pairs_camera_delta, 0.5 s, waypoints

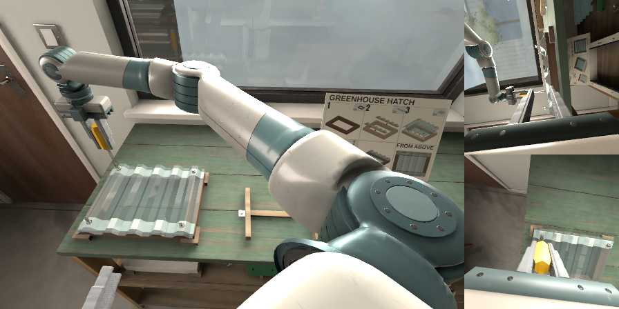R -414 -33 703, -1 72 70, 100 4 -2, 28. L -295 294 521, 4 -70 71, 0 71 70, 40. Base. Head -45 44. Camera 642, 0 -72 -70

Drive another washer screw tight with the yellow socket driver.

R: position x=+1 y=+2 z=+2 rotation rx=-0.1 ry=+12.2 rz=+11.2 grip=-28 | L: position x=+0 y=+0 z=+0 rotation rx=+0.0 ry=-0.1 rz=+0.0 | base forward=+0 left=+0 turn_left=+0.0
